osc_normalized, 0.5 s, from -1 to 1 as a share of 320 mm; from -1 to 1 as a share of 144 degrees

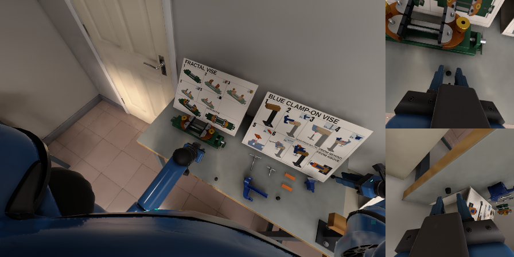R 469 -612 946, 46 41 -79, -66 75 0, 34. L 462 65 945, 58 -20 -79, -32 -95 0, 30. Base. Camera 98 15 1716, 53 12 -84, 22 -97 0

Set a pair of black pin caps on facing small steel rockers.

[0.039, 0.026, -0.060, 0.000, 0.000, 0.000, 0.40, 0.012, -0.006, -0.055, 0.000, 0.000, 0.000, 0.37, 0.000, 0.000, 0.000]
